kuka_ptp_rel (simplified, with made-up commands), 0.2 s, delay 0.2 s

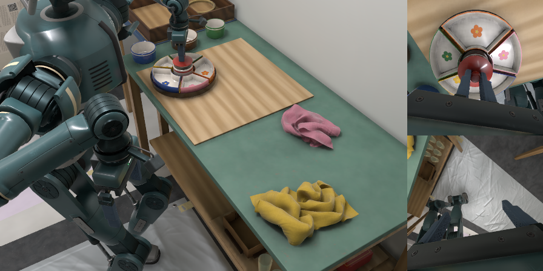R joints 152 88 -127 125 -73 108 -140, 304 -372 328, 0 0 -100, 0 -100 0, 110. L joints 84 124 -109 132 -104 70 20, 174 466 111, 0 0 -100, 17 -99 0, 19. Torso joints 421. Base. Camera 598 -861 994, -19 71 -68, 97 23 -3

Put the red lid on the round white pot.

L: PTP_REL {A1 -0.23, A2 -0.44, A3 -0.96, A4 -0.39, A5 -0.67, A6 -1.01, A7 0.29}
L: GRIP(8.4)
